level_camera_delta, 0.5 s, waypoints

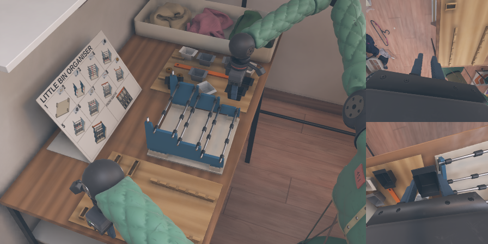R 197 989 1092, 0 100 0, -35 0 -94, 51. L -170 879 465, 0 100 -1, 60 1 80, 22. Camera 1105, 0 73 69, 100 0 0

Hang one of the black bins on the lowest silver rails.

R489489469500500500496 L501500501
